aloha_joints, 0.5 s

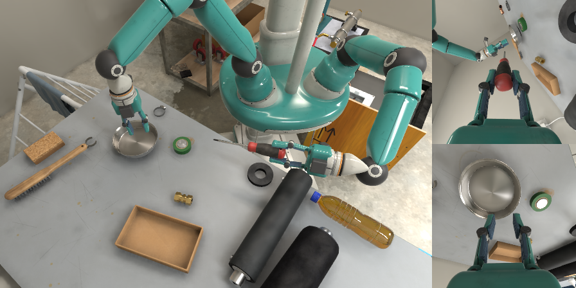R joints 60 7 92 -5 65 -60, 263 -585 116, 8 7 -99, -3 100 7, 36. L joints -22 60 73 66 80 -64, 453 -207 174, -47 -88 -12, 51 -16 -84, 31. Torso joints 438. Camera 846 -436 814, -57 9 -82, 16 99 0
[-0.385, 1.039, 1.270, 1.156, 1.398, -1.112, 0.33, 1.039, 0.122, 1.609, -0.079, 1.128, -1.054, 0.37, 0.438]

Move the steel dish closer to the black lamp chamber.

[-0.384, 1.040, 1.269, 1.157, 1.401, -1.113, 0.00, 1.220, 0.401, 1.187, -0.038, 1.336, -0.975, 0.37, 0.438]
